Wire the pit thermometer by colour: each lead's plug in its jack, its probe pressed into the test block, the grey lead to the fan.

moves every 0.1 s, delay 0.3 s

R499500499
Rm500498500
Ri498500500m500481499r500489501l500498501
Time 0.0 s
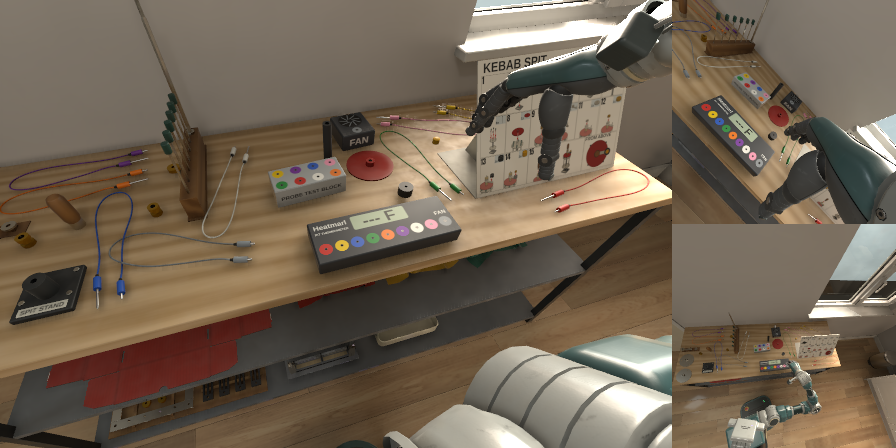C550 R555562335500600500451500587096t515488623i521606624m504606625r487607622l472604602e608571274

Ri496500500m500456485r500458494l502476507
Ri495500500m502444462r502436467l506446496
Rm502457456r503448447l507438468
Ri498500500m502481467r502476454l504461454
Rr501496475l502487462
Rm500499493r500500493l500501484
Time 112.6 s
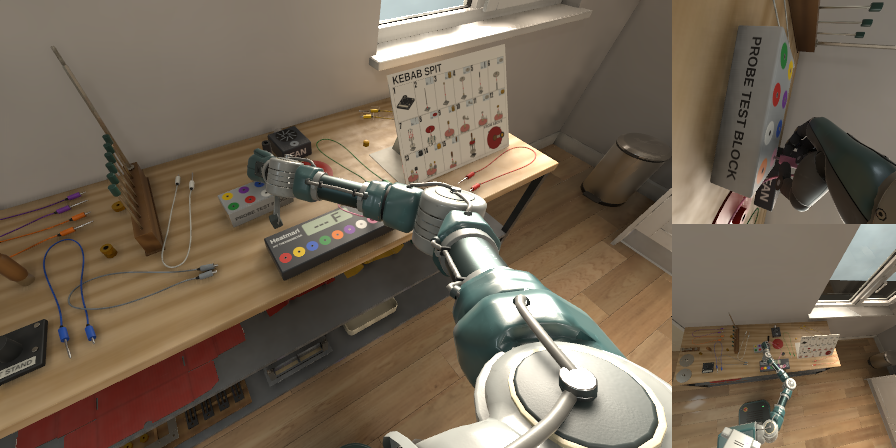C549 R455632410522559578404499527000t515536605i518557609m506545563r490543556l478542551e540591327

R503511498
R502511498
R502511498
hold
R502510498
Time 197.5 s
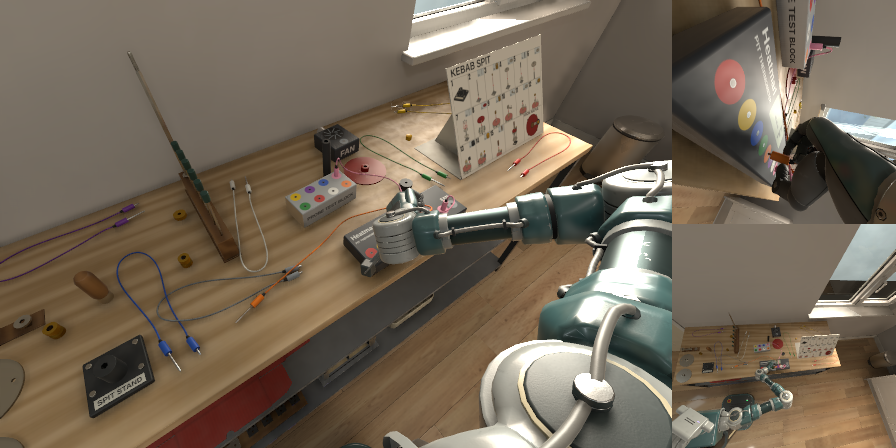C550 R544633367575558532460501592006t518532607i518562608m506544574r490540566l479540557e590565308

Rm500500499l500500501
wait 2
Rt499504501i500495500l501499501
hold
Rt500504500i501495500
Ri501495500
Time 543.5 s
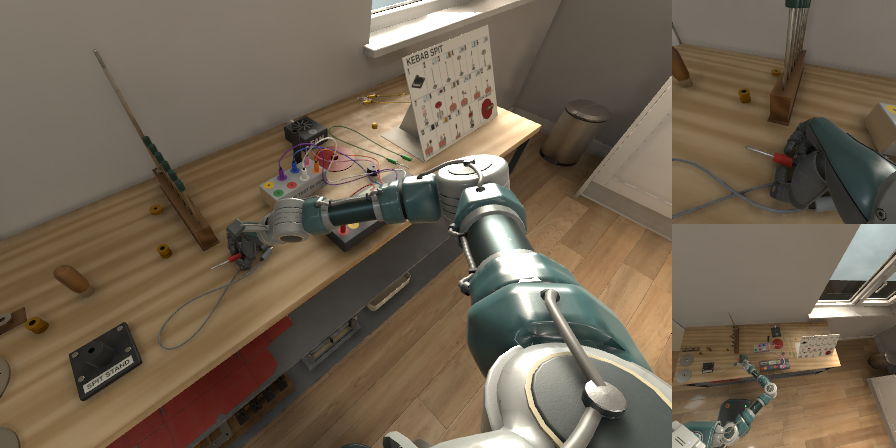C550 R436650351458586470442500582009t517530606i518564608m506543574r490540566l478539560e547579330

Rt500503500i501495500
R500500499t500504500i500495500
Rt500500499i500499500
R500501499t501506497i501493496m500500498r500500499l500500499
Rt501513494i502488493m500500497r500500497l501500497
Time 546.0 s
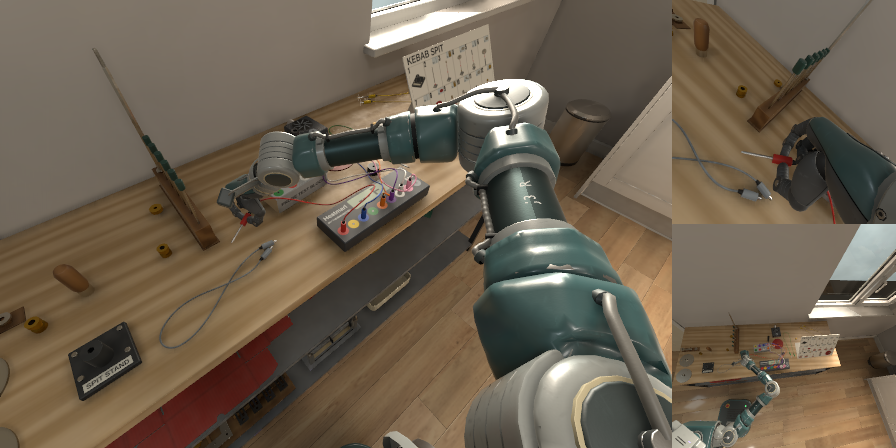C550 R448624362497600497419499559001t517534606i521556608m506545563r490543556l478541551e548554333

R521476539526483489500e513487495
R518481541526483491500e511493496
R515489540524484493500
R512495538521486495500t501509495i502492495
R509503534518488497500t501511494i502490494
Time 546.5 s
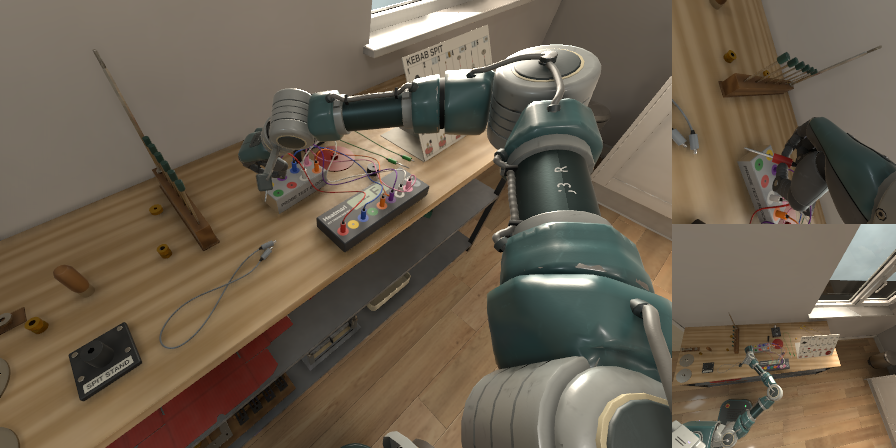C550 R461609381513590541405500531002t518534607i518556609m506545563r490543556l478541551e554544331

R506509530516490498500t501512494i503489493
R504514525513491499500t501514493i502487492
R501516519510493499500i503487492
R500516514507496500500t501514492
R500516508504498500500
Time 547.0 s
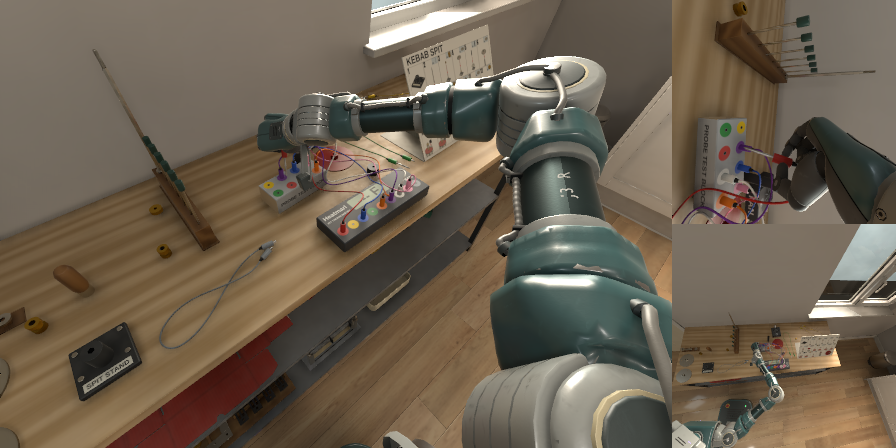C550 R466608401507571570400500510001t518534607i519556608m506545563r490543556l478541551e557547330

R500515504502499500500
R500512501
R499509499
R500506499
R500503499
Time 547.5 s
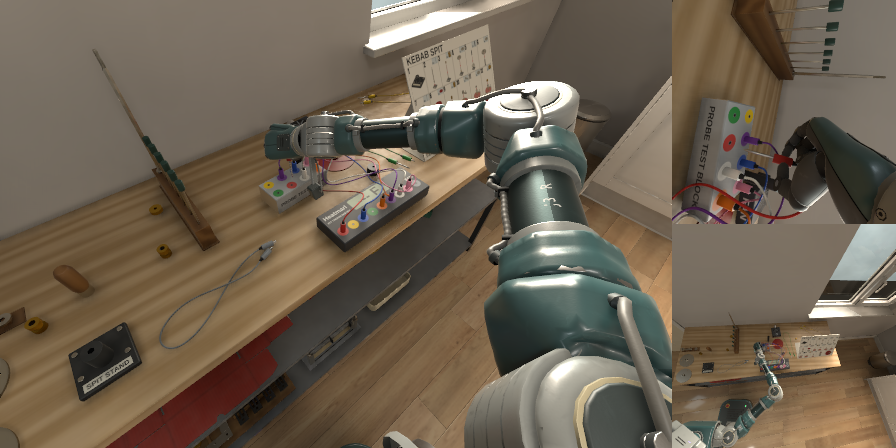C550 R466616407503564576400500504001t517534606i519556608m506545563r490543556l478541551e555554331

hold
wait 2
R499500498
R498502498
R498504498
R498505497
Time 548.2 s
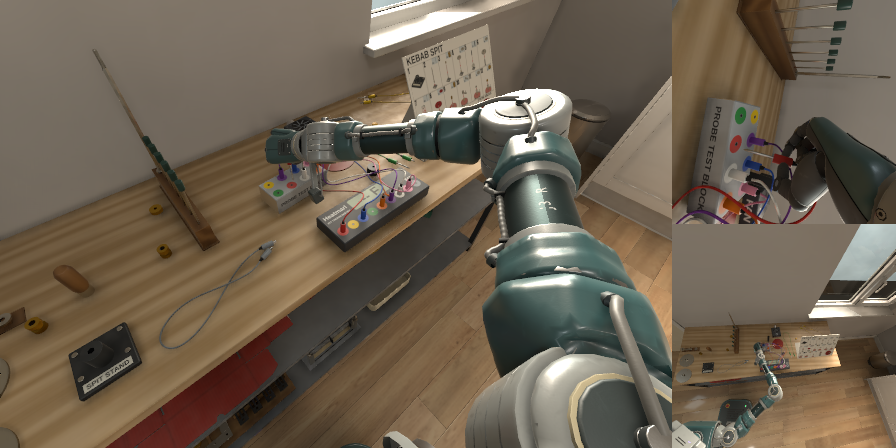C550 R466619407503564576400500504001t517534606i519556608m506545563r490543556l478541551e555556331

R498505497
R498504497
R498504498
R499503498
R500503498
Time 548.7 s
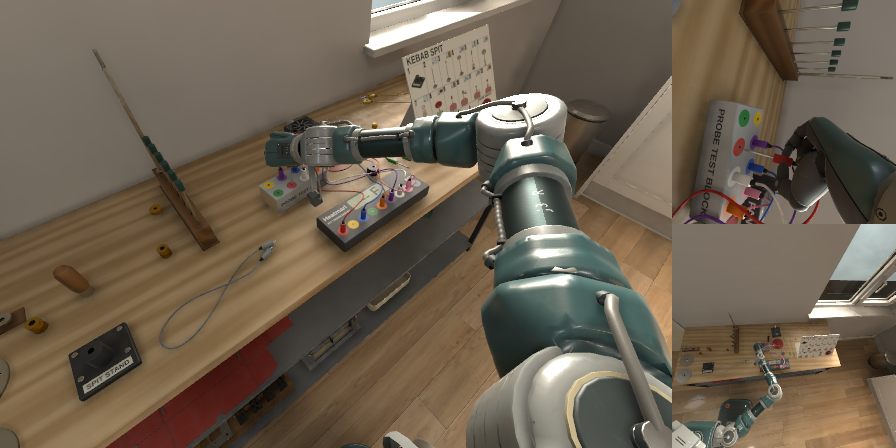C550 R465621407503564576400500504001t517534606i519556608m506545563r490543556l478541551e554559331

R500501498
R500501498
R500501498
R500502498
R500502498
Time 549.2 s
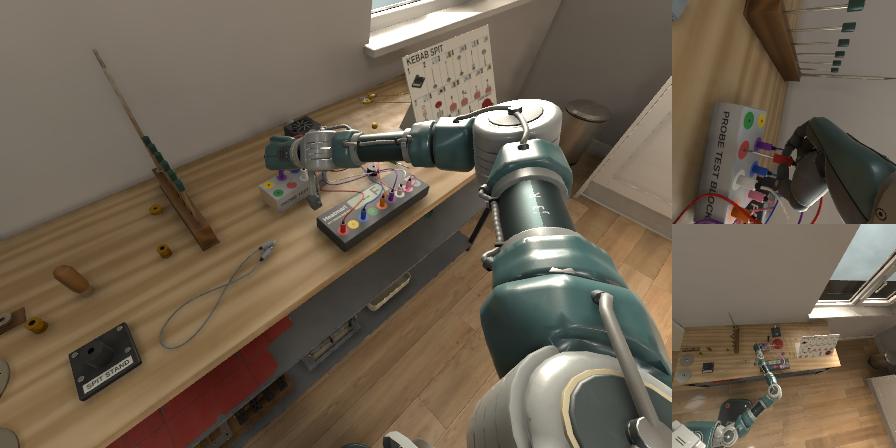C550 R465623406503564576400500504001t517534606i519556608m506545563r490543556l478541551e554560331

hold
R500499499i503486491
R500499499
hold
hold
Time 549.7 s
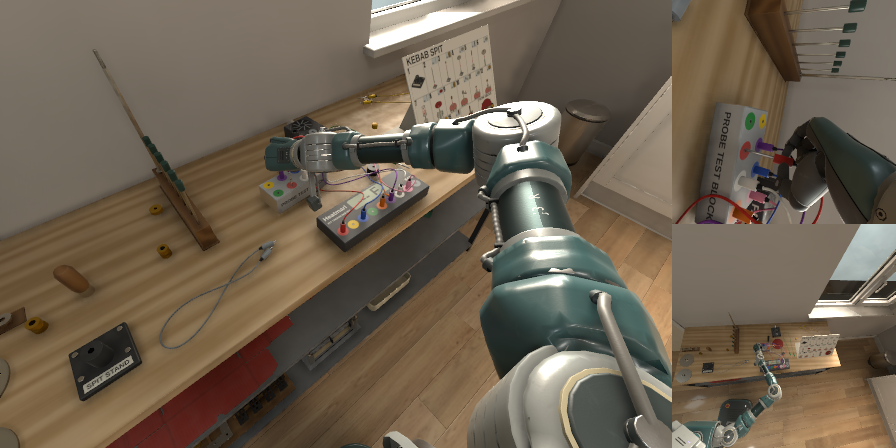C550 R465623406503564577400500504001t516534606i519556608m506545563r490543556l478541551e554560331

hold
hold
R500498498t501510495i502490494m500500499r500500499l500501499
R500497499t501507497i502492496
R499496500i501492496
hold
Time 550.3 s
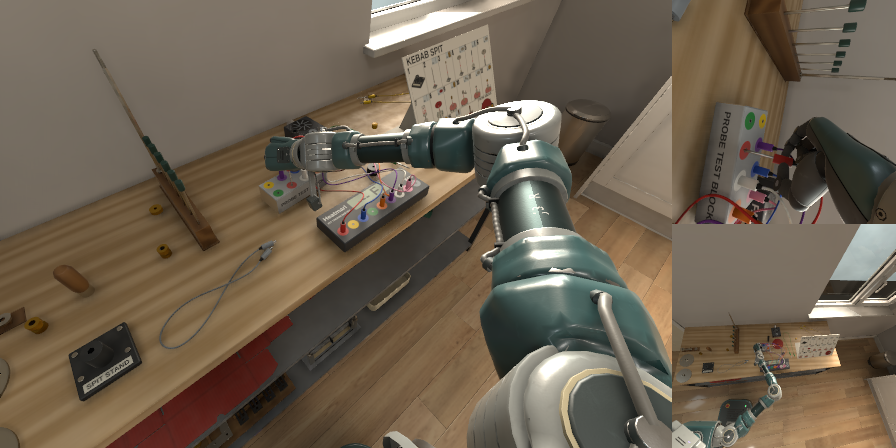C550 R465623406503564576400500504001t517534606i519556608m506545563r490543556l478541551e554560331

R498499500
hold
R499501499
R500501498
R500501498
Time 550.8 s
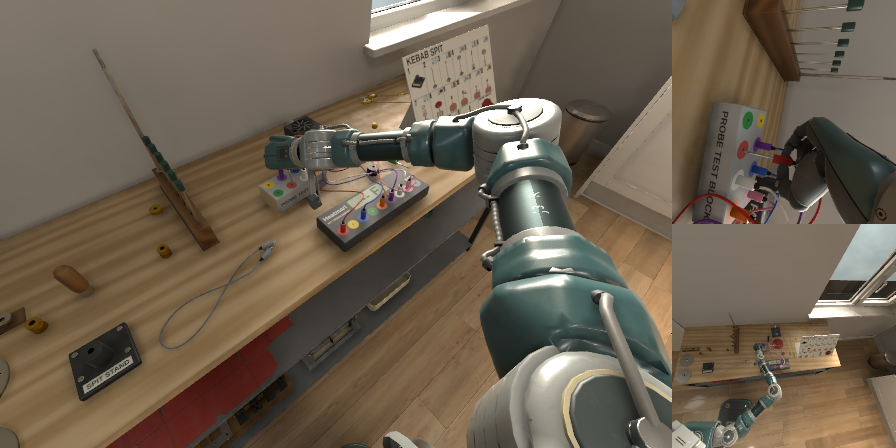C550 R464623407503564576400500504002t516534607i519556609m506545562r490543555l478542550e554559331

R501501498
hold
R500502498
R500503498
R500499499t501508496i502491495m500500501l501499501
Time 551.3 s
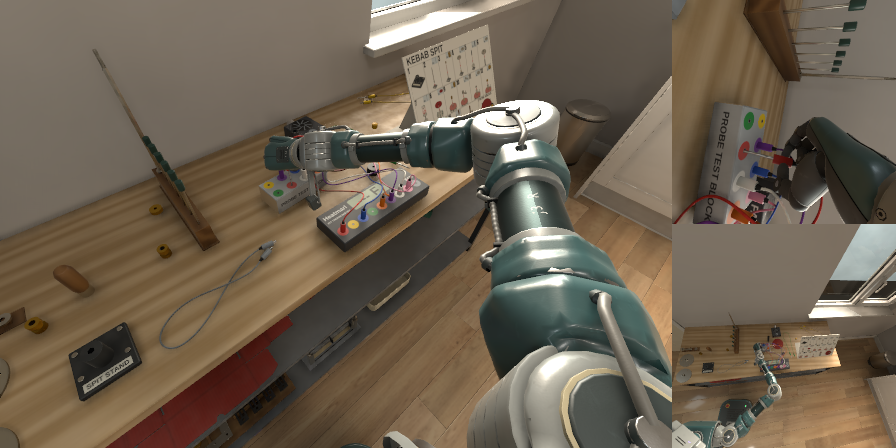C550 R464623407503564576400500504002t516534607i519556609m506545562r490543555l478542550e554560331

Rt502509495i502490494
hold
hold
hold
hold
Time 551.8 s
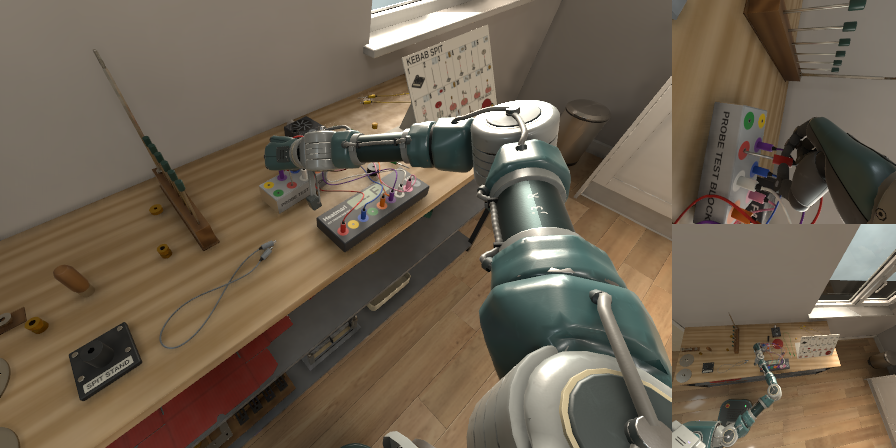C550 R465623407503565576400500504001t516534607i519556609m506545562r490543555l478542551e554560331

hold
R499498499
R499497499
R498497499
R497498499
R497499499
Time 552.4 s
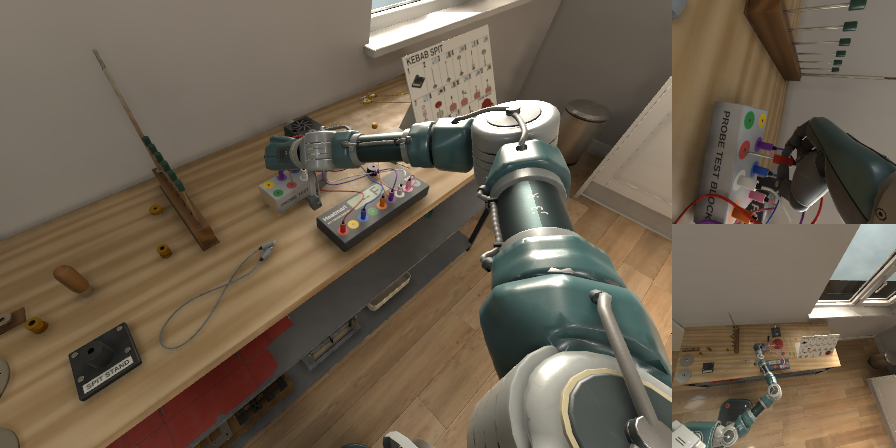C550 R465623407503564576400500504001t516534606i519556608m506545563r490543555l478542551e554560331

R499500499
R500501498
R500501498
R500502498
R500502498
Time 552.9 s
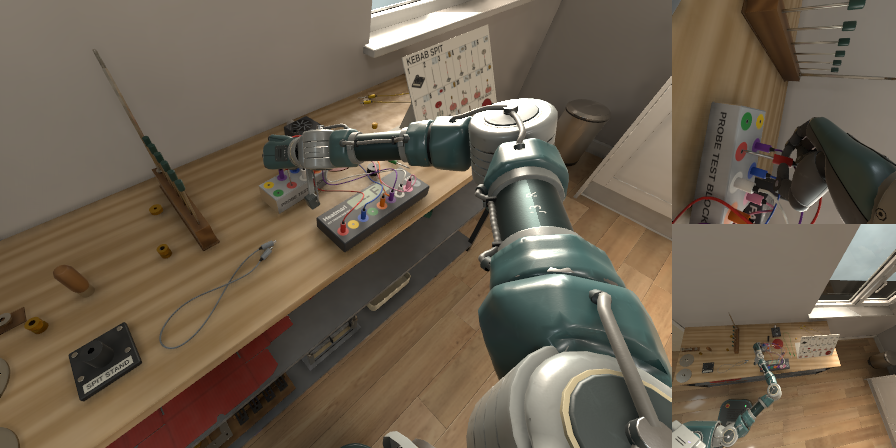C550 R464623407503564576400500504001t517534606i519556608m506545563r490543555l478542551e553560331

hold
R500500498
R500501498
hold
R500502498
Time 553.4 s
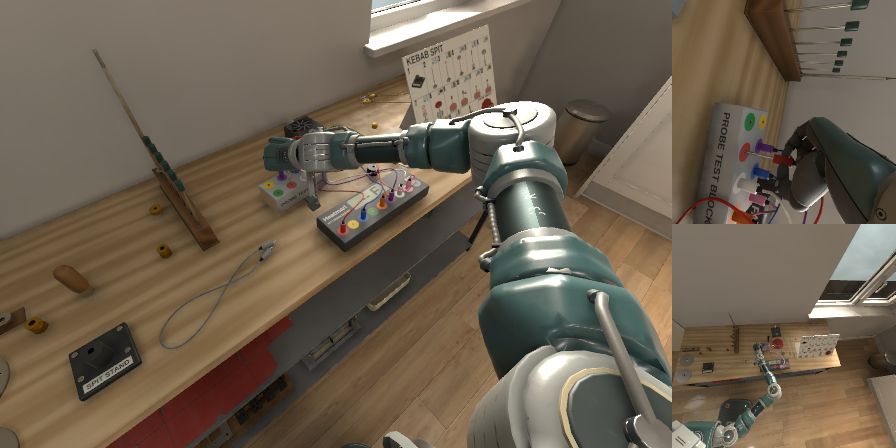C550 R464624407503564576400500504001t517534606i519556608m506545563r490543555l478542551e553561331

R500502497
R500503497
R500499499t501510495i502489493
hold
hold
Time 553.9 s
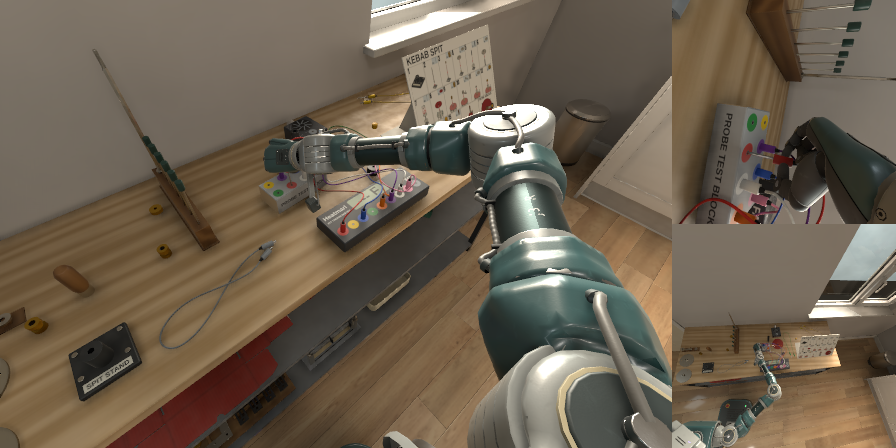C550 R464625407503564576400500504001t516534606i519556608m506545563r490543555l478542551e553561331

Ri499490494
Rt501511494
hold
Ri500489494
R499499498t503515492i502486491r500500501
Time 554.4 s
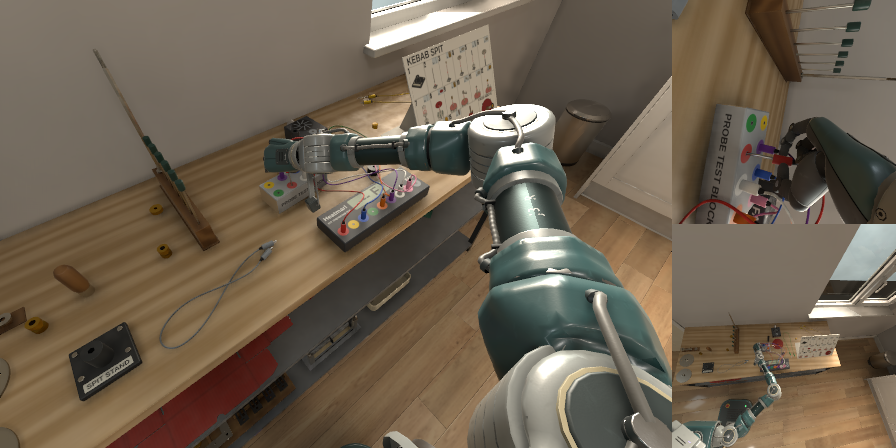C550 R464625407503564576400500504001t516534607i522555608m506545563r490543555l478542551e553561331

R500499497t504520488i503482487
Rt504522487i503480486
R502498496t504522486
R502499495r500500499
R503499494
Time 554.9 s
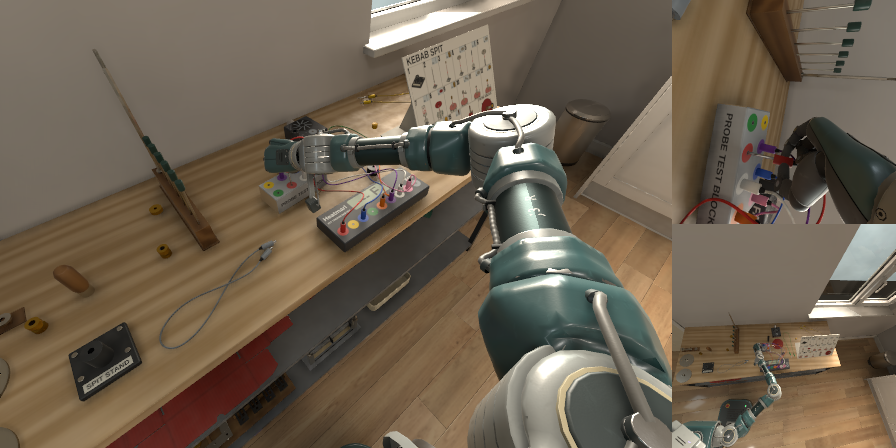C550 R464625406503564576400500504001t516534606i519555608m506545563r490543556l478541551e554561331

R502499494t505523485i505479484
R503499494t505525482i505477481
R503500494t506527481i506475480
R503500494
R503502494
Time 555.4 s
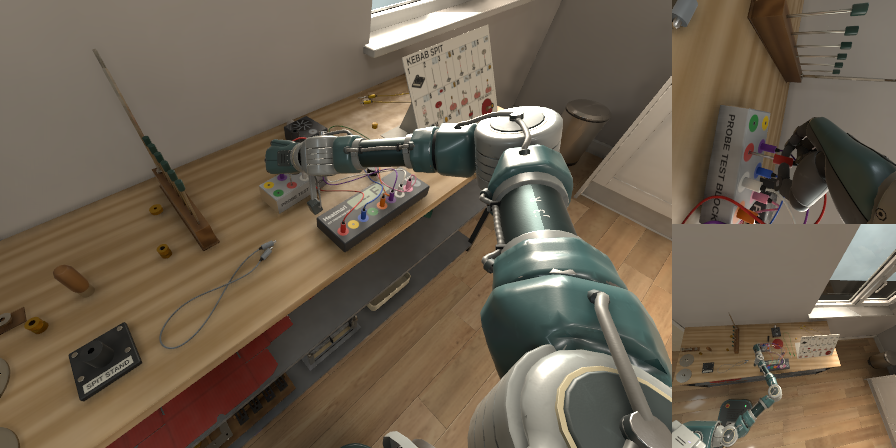C550 R465624405503564577400500504001t516535606i519556608m506545563r490543556l478541551e555562330

R502504495
R501508496
R500511497
R500513498
R501515498
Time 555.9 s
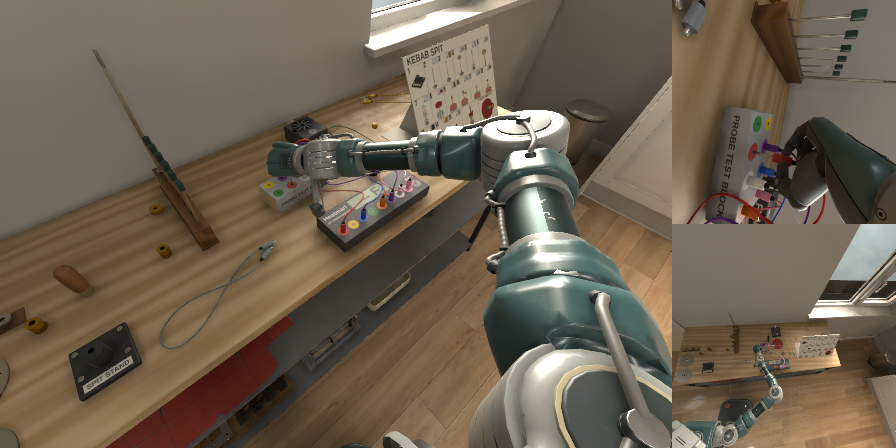C550 R466625403503564577400500504000t518535607i518556609m506545563r490543556l478541551e557563330

R501516498
R501514498
R501514498
R502514499
R502511499i507473478
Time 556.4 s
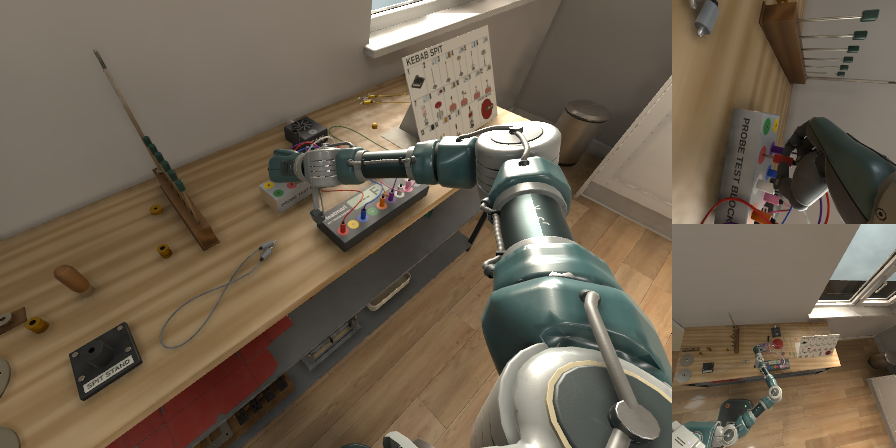C550 R466629404502564577400499504000t517536606i518557609m506545563r490543556l478541551e556567330

R502508498
R502509498
R502509498
R502510498
R502510498
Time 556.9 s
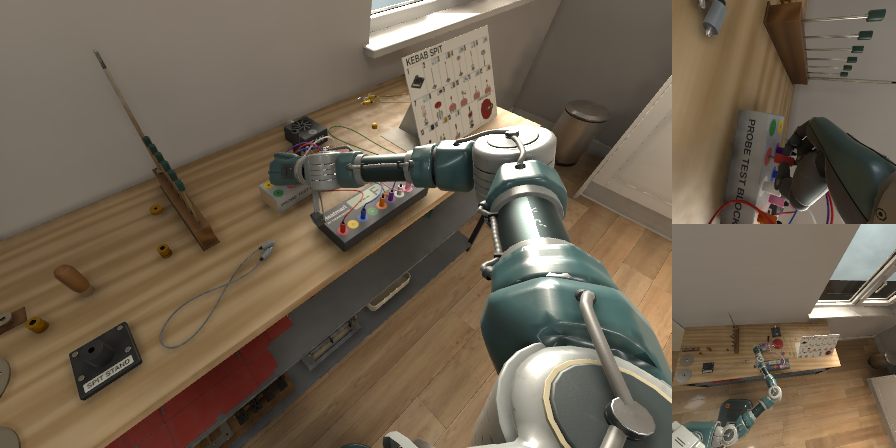C550 R466632404502564577400499504000t516536606i518557609m506545563r490543556l478541551e556568330

R502510498
R502510498
R502510498
R502510498
R502510498
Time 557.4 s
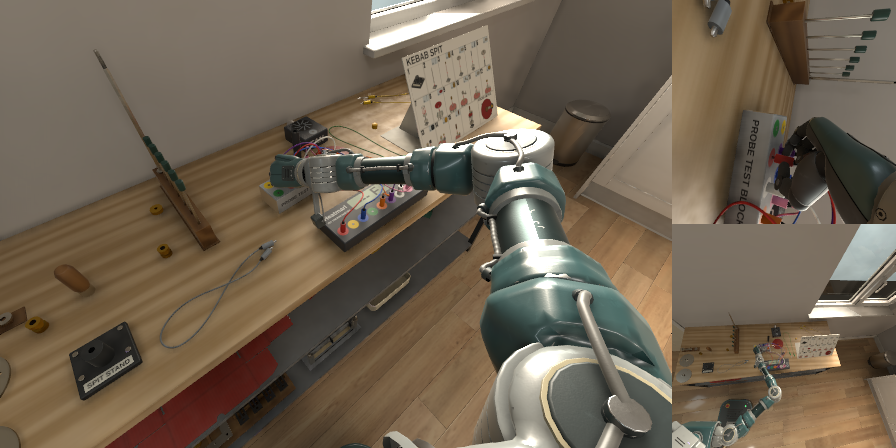C550 R466633404502564577400499504000t516536606i518557609m506545563r490543556l478541551e556569330

R502510499
R502510499
R502511499
R502512499
hold
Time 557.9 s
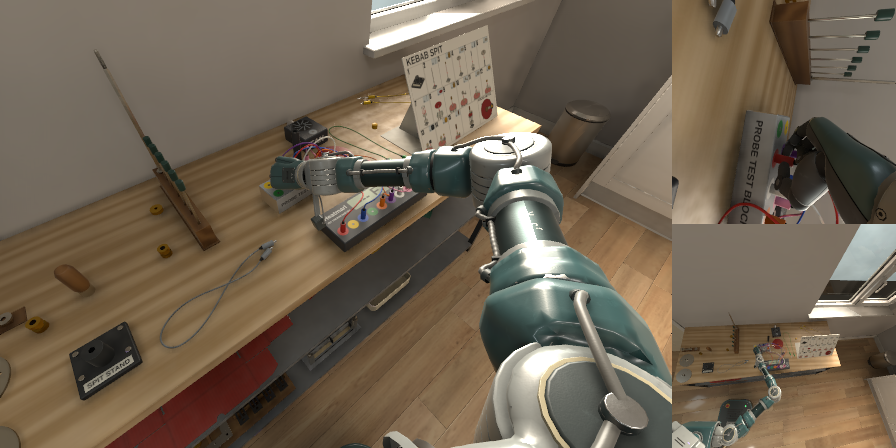C550 R466634404502564577400499504000t516536606i518557609m506545563r490543556l478541551e556570330

R502513499
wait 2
R501506498t505525483i506474479
R500500498t504516492i504483488m500499503r500499502l500500501
R500499498t502500498i501500496m500498507r500498507l501499503
Rt501491500i499511498m500499507r500498506l501498505
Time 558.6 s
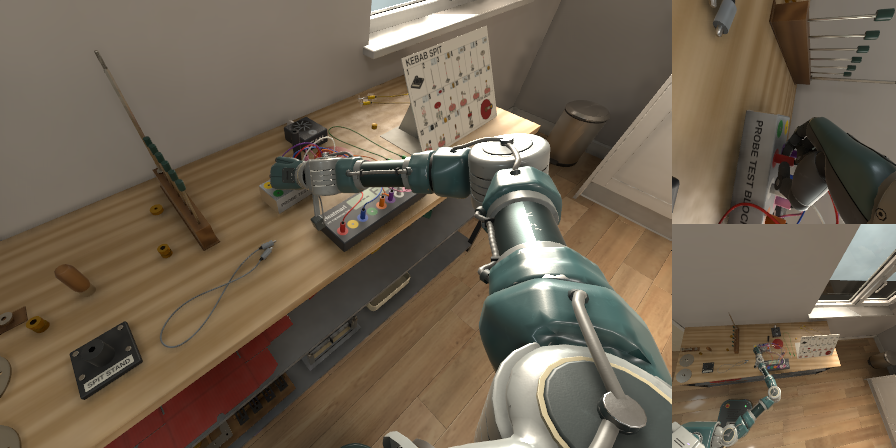C549 R466634404502564577400498504000t516536606i518557609m506545563r490543556l478541551e555570331

Rt501490501i499512499r500498508
R500498498t500489502i498512500m500500506r500499506
R500494498t500496501i499504501m500500506r500500506l500500502
R500489498r500501504
R500481497t500501499i500498500m499501504r500501503l500500502
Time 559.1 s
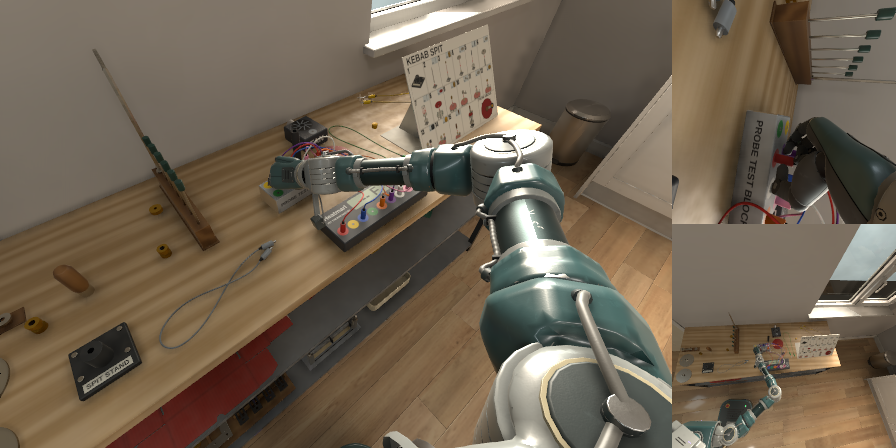C550 R466634403503565576400500504010t517529606i518565607m506544569r490540562l479540555e556569329

R502474495499502500500r500500501l500500502
R506468493498504500500r500500499
R513466491496507500500m500500499r500500498e514475497
R521463489494511501500r500500498e517475495
R528461488493515501500m500500498
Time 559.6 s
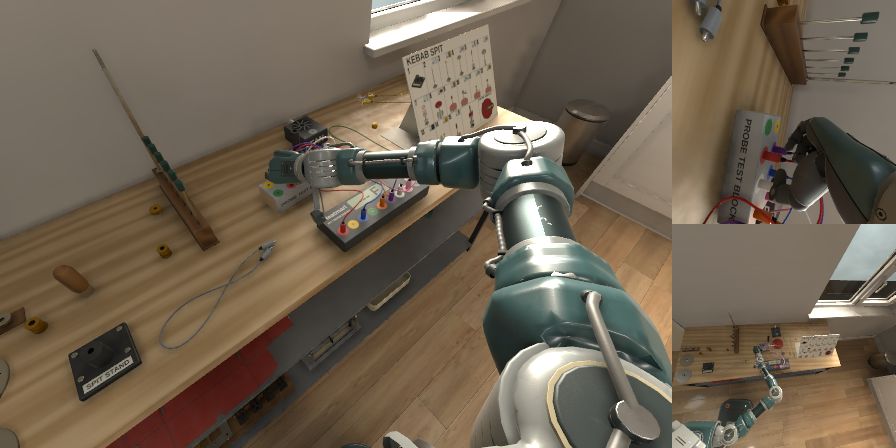C550 R467626401504565576400500505016t517525606i517569608m506544576r490540569l479539559e559563329

R536462486491518502500
R541466486489520502500
R538474488490520503500
R533483490492517503500
R529488492493515503500
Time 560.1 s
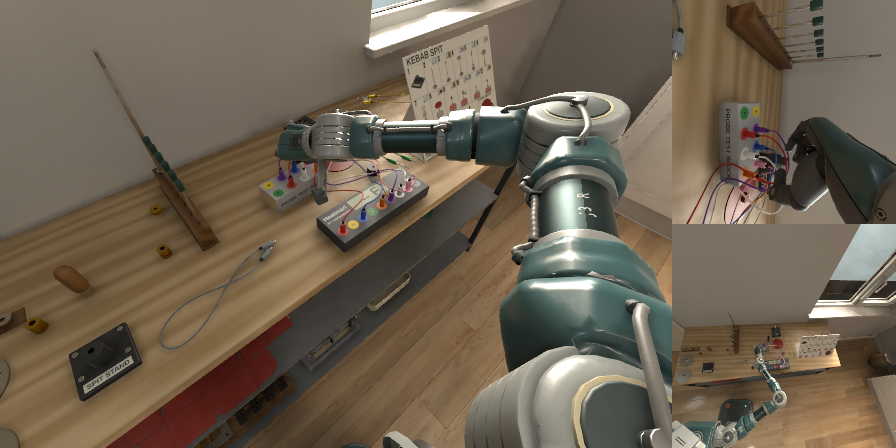C550 R479610396517572567403500525016t517525606i517568608m506544574r490540567l478539559e568554326

R530487492493515503500
R539484490491519505500
R548482487490524507500
R548481487491524508500
R542484488492521507500
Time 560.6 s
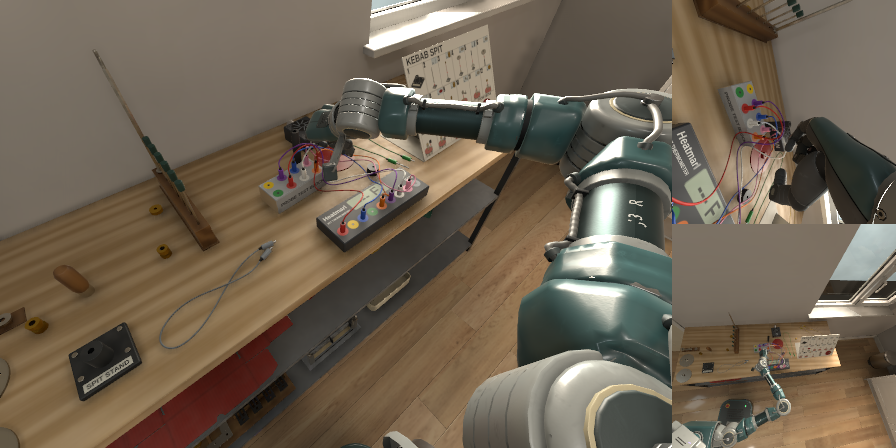C550 R497601391529582549414500552016t517525606i517568608m506544574r490540566l478539559e578551319

R534487491493517506500
R527489493495514505500
R519492494497510503500
R512494495498506502500
R505497497499503501500
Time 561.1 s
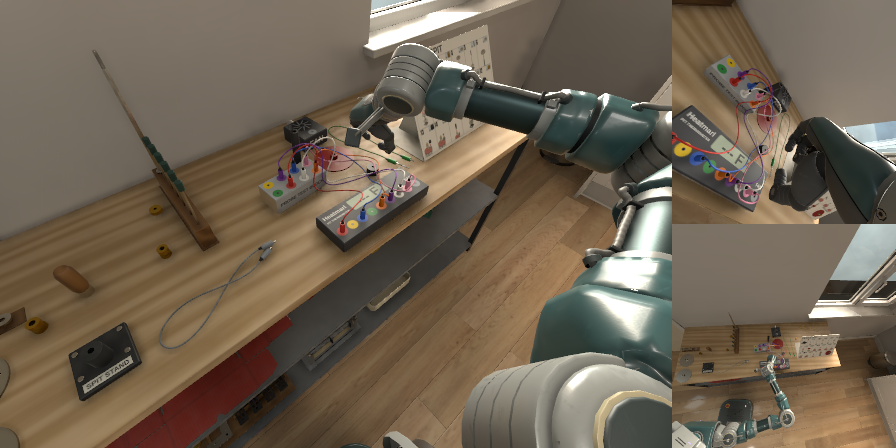C550 R518594385532592524439500579016t517525606i517568608m506544574r490540566l478539559e589551310

hold
hold
R500499499
R500496499e501494498
R500489499e501488499
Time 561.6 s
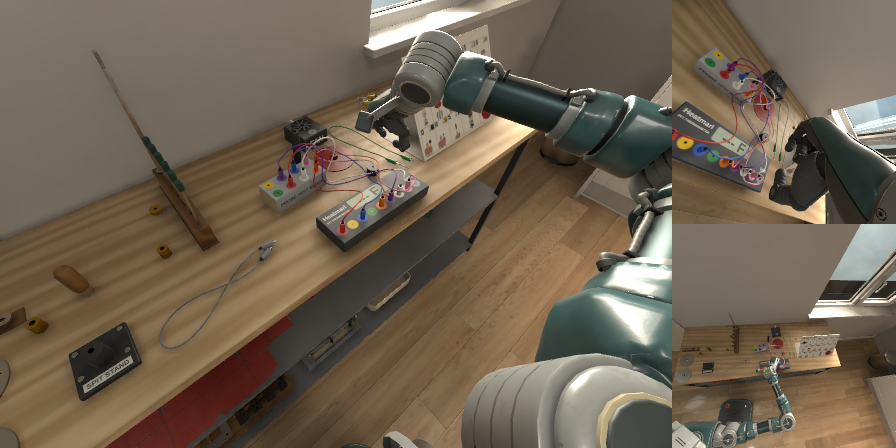C550 R524591383530594518447501585016t517525606i517568608m506544574r490540566l478539559e591551307

R499482498e501482499
R499476498e500479500
R499471498e500477500
R499473499e500477500
R500475499e501478499
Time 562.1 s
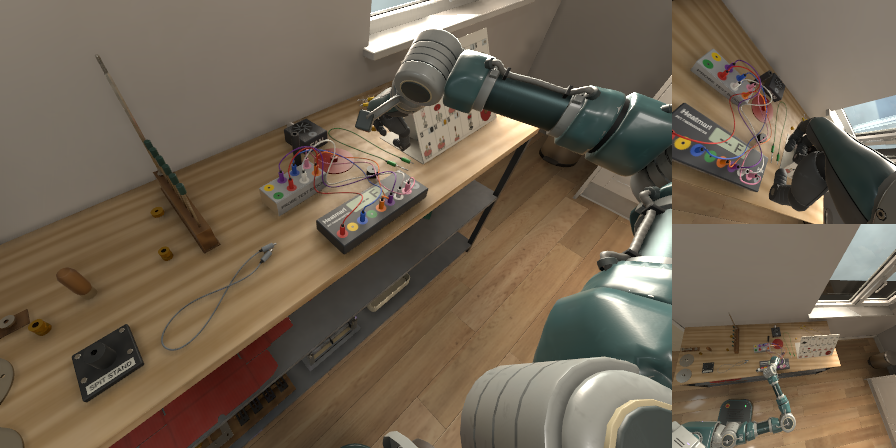C550 R524591383530594518447501585016t517525606i517568608m506544574r490540566l478539559e591551307

R500479499e501479499
R500478498e501480499
R499480498e501480499
R499480498e501481499
R499482498e501482499
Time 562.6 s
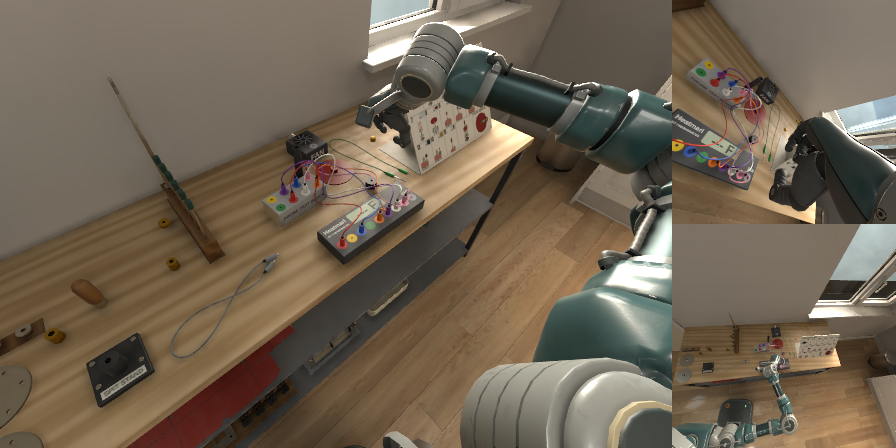C550 R524589383530594518447501585016t517525606i517568608m506544574r490540566l478539559e591549307

R500482499e501483499
R500482499e501484500
R500479499e501481500
R499478498e501478499
R499479498e501478499
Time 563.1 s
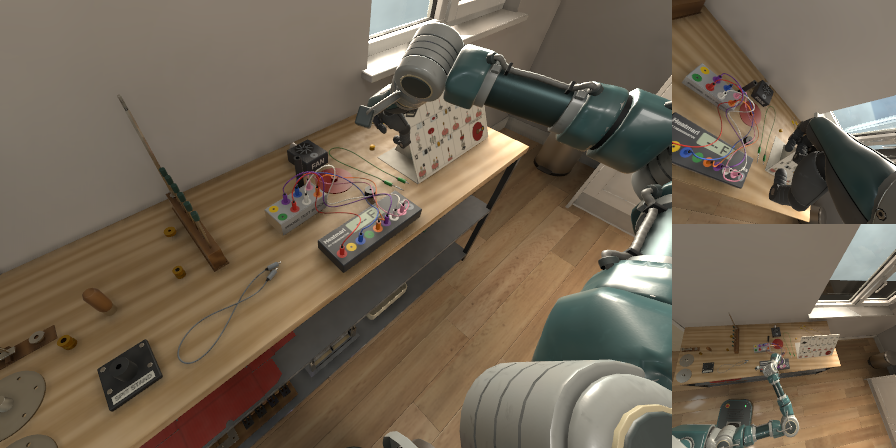C550 R524589383530594518447501585016t517525606i517568608m506544574r490540566l478539559e591549307

R499485498e501481499
hold
hold
hold
hold
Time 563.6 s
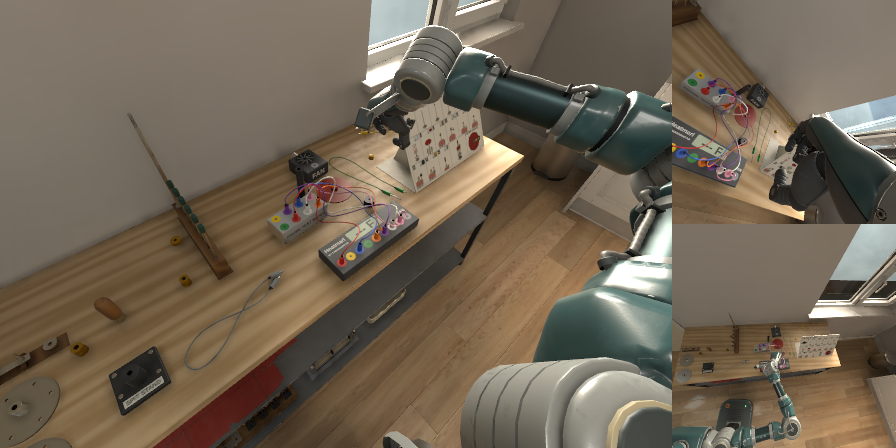C550 R524590383530594518447501585016t517525606i517568608m506544574r490540566l478539559e591550307

hold
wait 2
B500497501
B500493502
B500488504
B501484505
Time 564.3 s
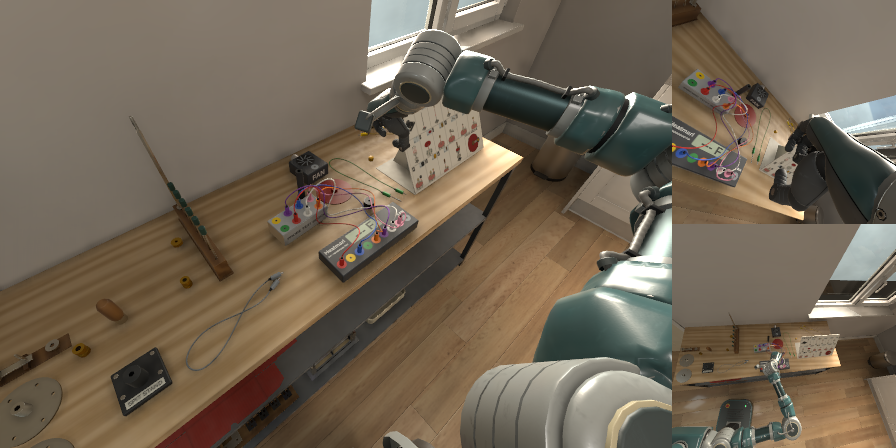C550 R524591383530594518447501585016t517525606i517568608m506544574r490540566l478539559e591551307

B501480507
B501477508
B501473510
B501469510
B501466512
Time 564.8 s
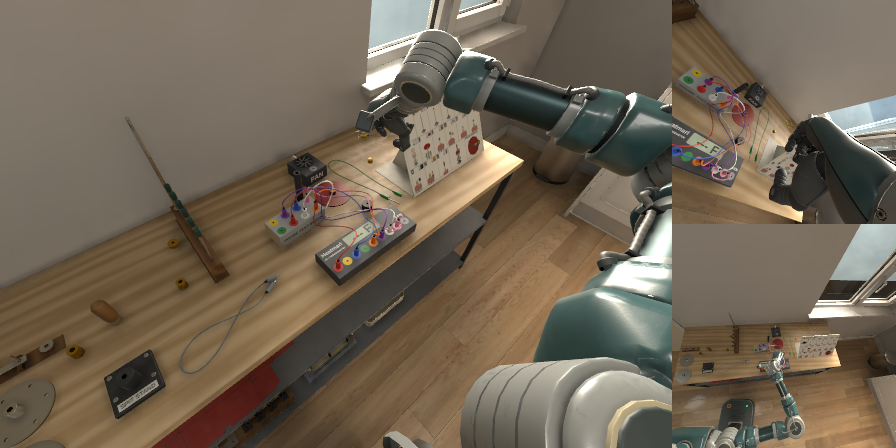C550 R524591383530594518447501585016t517525606i517568608m506544574r490540566l478539559e592551308

B501463512
B502460514
B502457514
B503455516
B502453516
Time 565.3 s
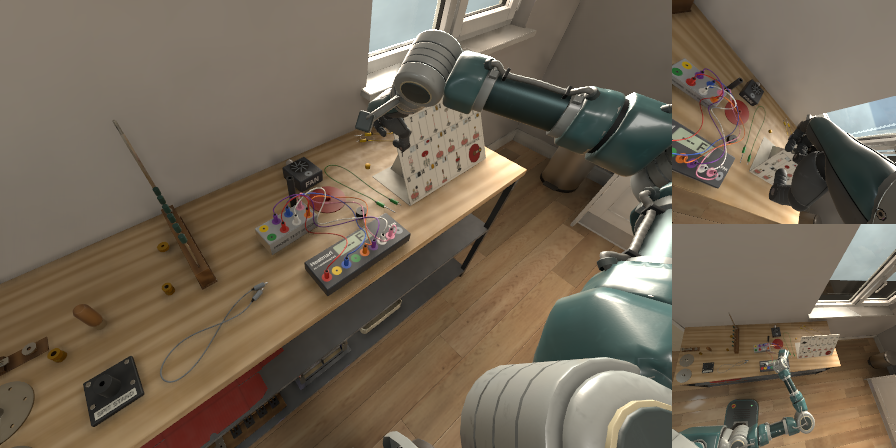C550 R524591383530594518447501585016t517525606i517568608m506544574r490540566l478539559e593551309

B502451517
B502449517
B503448518
B503447518
B503446519
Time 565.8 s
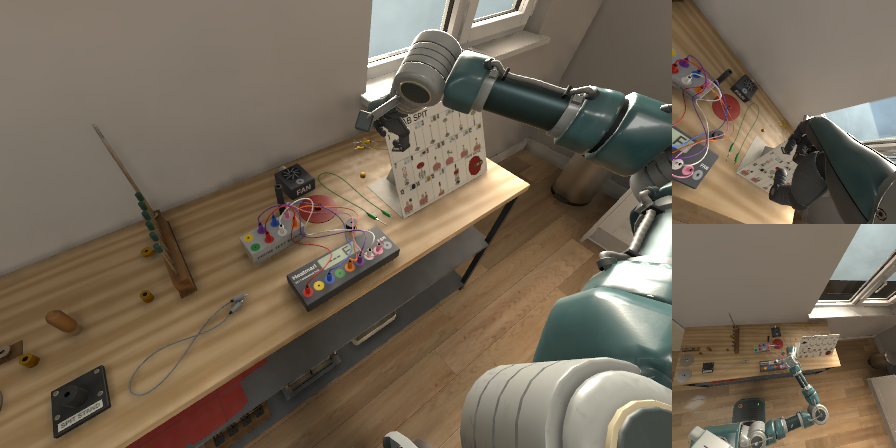C550 R524591383530594518447501585016t517525606i517568608m506544574r490540566l478539559e591551307

B503445519
B503446519
B502446518
B502447518
B502447518
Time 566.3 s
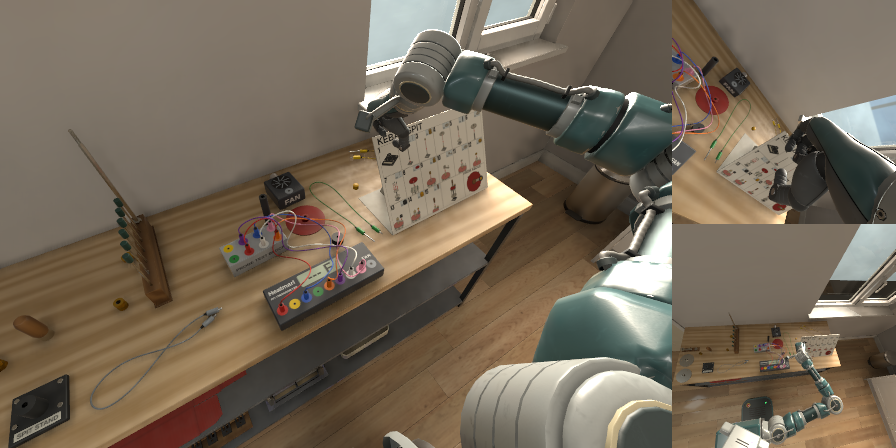C550 R524591383530594518447501585016t517525606i517568608m506544574r490540566l478539559e593551309

B503448518
B502450517
B502452516
B502454516
B502456515
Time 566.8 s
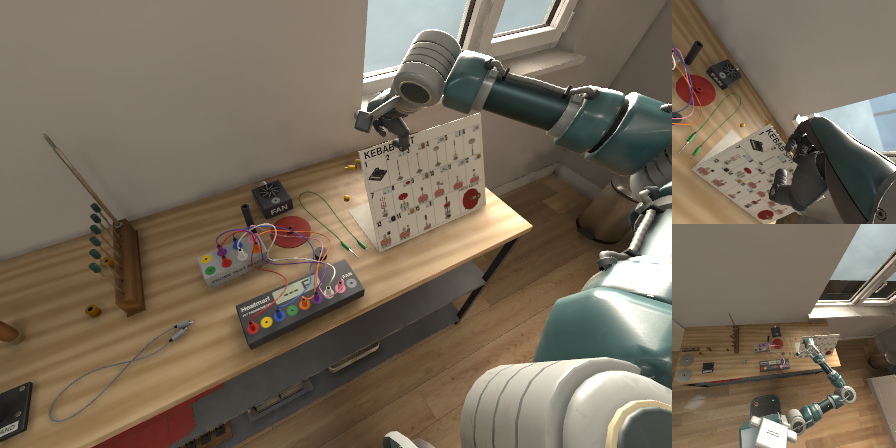C550 R524591383530594518447501585016t517525606i517568608m506544574r490540566l478539559e591551307

B502459514
B502462513
B502465512
B501468511
B501471510
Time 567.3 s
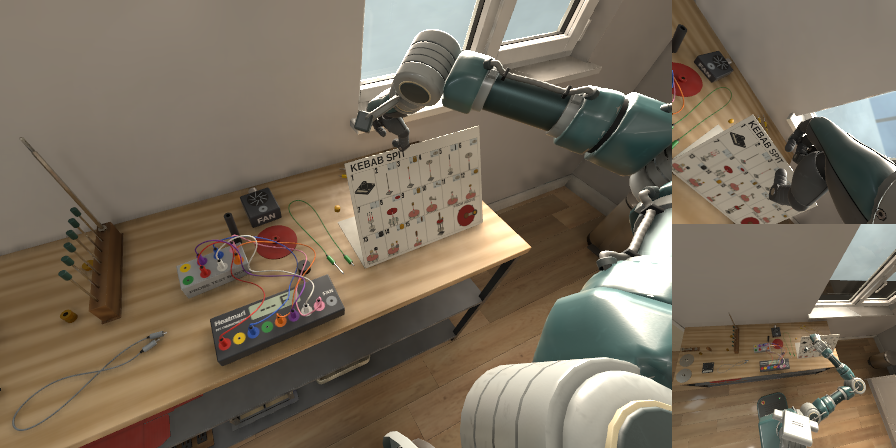C550 R524591383530594518447501585016t517525606i517568608m506544574r490540566l478539559e592550308

B501475509
B501479507
B500483506
B500487504
B500491503
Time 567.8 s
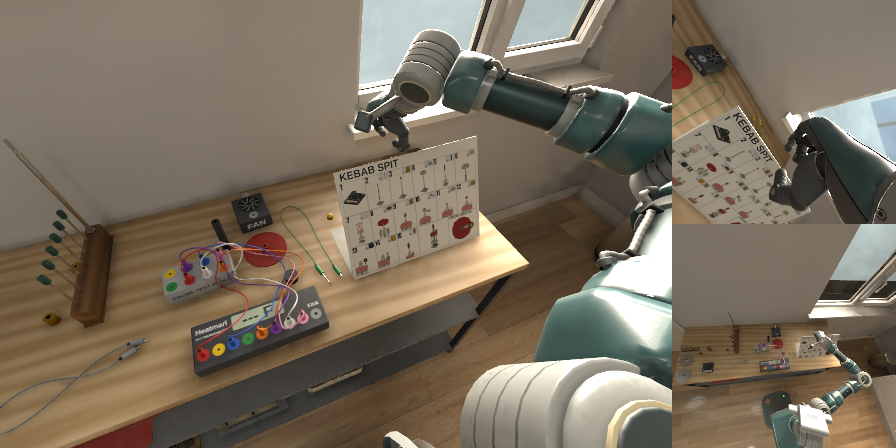C550 R524591383530594518447501585016t517525606i517568608m506544574r490540566l478539559e591550307

B501495501
B500497503
B499497508
B497493517
B495489527
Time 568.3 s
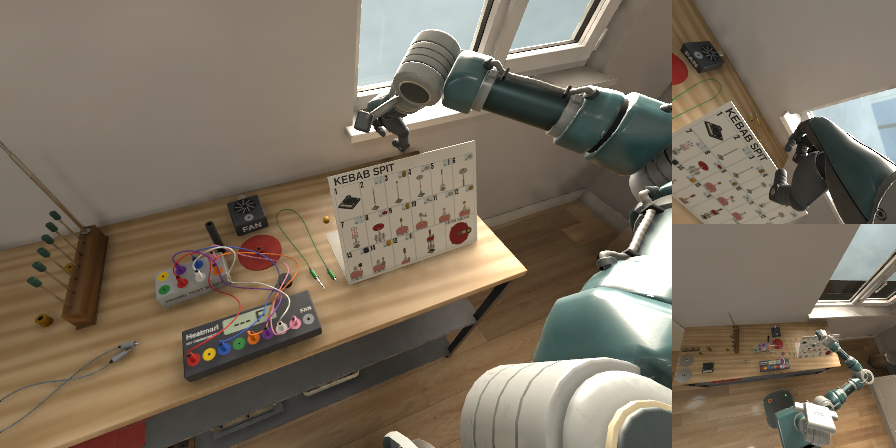C550 R524591383530594518447501585016t517525606i517568608m506544574r490540566l478539559e591550307

B493485537
B492481546
B491478554
B490475561
B489472568
